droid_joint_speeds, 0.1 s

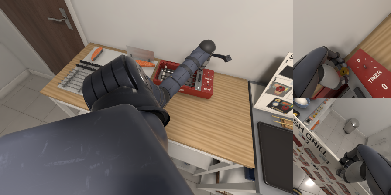R joints -4 124 7 125 93 -68 85, 416 -375 334, -16 14 -98, 73 -65 -21, 0, tips 15 39 124, 21 54 125, 3 50 126, -13 47 121, -27 50 109. L joints 25 21 21 82 -1 -78 16, 567 534 85, -1 1 -100, -75 -66 0, 18, tips 15 -30 124, 24 -62 125, 7 -63 125, -10 -40 60, -21 -39 54. Torso joints 796. Base. Head 73 56. Camera 72 68 646, 17 53 -83, 95 -30 0

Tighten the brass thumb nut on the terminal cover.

[-0.01, 0.00, 0.00, -0.01, 0.00, 0.00, 0.00, 1.00, 0.000, 0.000, 0.000, 0.000, 0.000, 0.000, 0.000, 0.000, 0.000, 0.000, 0.000, 0.000, 0.000, 0.000, 0.000, -0.06, 0.54, -0.02, -0.42, 1.79, 0.15, -2.03, 0.97, 0.000, 0.000, 0.000, 0.000, 0.000, 0.000, 0.000, 0.000, 0.000, 0.000, 0.000, 0.000, 0.000, 0.000, 0.000, 0.000, 0.000, 0.000, 0.00, 0.00, 0.00]
